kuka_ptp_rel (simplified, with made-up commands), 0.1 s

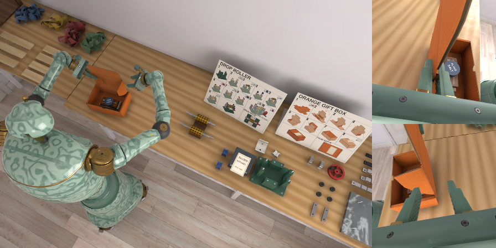R joints 73 39 -62 74 140 -82 -41, 572 -135 202, 4 81 -58, 100 -4 2, 46. L joints 54 20 -26 73 123 -107 -30, 559 89 177, -2 -85 -53, -100 3 -1, 7. Torso joints 363. Base. Camera -140 -699 1527, 38 13 -92, 28 -96 -2

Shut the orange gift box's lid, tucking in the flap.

R: PTP_REL {A1 2.98, A2 -2.16, A3 -1.37, A4 -0.79, A5 -1.55, A6 -0.99, A7 3.19}
R: GRIP(57.4)
L: PTP_REL {A1 -1.54, A2 0.14, A3 1.06, A4 2.69, A5 -1.49, A6 0.74, A7 -0.74}
L: GRIP(0.0)
